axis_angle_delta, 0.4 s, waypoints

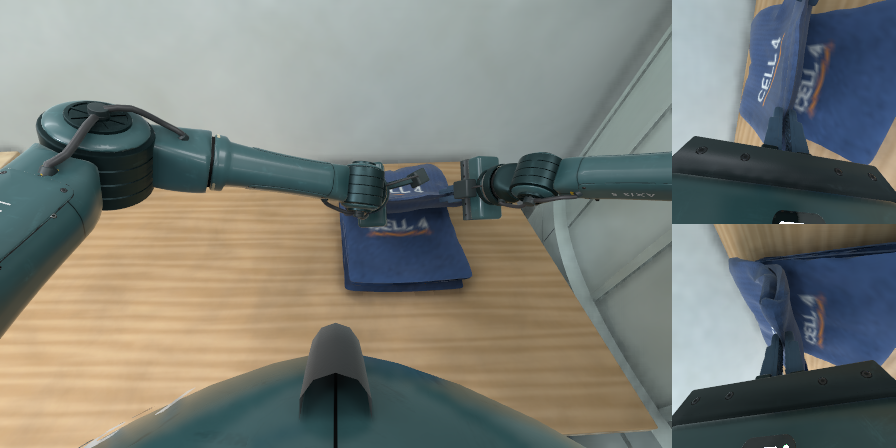R 592 -234 982, 61 31 -73, -76 -4 -65, 5. L 577 -88 980, 63 -24 -74, -77 -5 -64, 6. Base. Head 0 48. Camera 108 0 1430, 67 0 -74, 0 -100 0

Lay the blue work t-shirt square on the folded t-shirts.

right position: -5.3 -0.2 -5.4; rotation: -0.07 1.00 0.03 5.5; gripper: 0.0
left position: -5.3 -0.3 -5.3; rotation: -0.02 1.00 0.01 5.0; gripper: 0.7
base: 0.0 0.0 0.0
